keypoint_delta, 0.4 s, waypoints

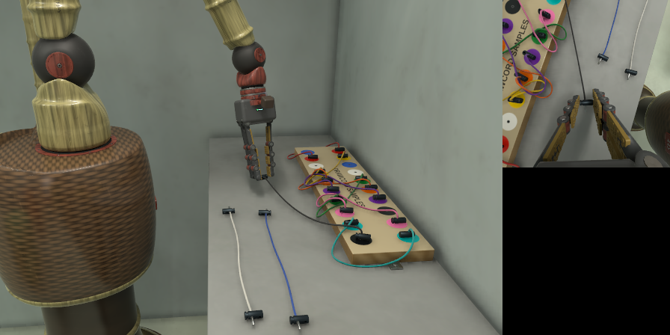R 28 411 1001, 12 96 -25, -90 1 -43, 28. Base. Camera 475, 0 37 93, 100 0 0

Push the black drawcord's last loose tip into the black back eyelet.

R531422472475501475475501513 B500500500
